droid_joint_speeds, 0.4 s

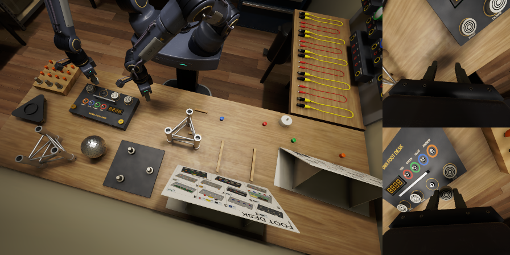R joints 17 30 -11 118 -29 26 34, 361 -353 105, 0 0 -100, -58 -82 0, 34. L joints -28 59 14 101 -44 42 26, 377 -73 105, 0 -1 -100, -75 -66 0, 44. Torso joints 579. Base. Camera 811 242 858, -39 -7 -92, -25 97 3

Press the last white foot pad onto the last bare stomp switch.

[-0.25, 0.08, 0.03, -0.10, 0.01, 0.12, 0.18, 1.00, 0.38, -0.43, -0.25, 0.71, -0.25, -0.43, -0.18, 0.60, 0.000, 0.000, 0.000, 0.000]
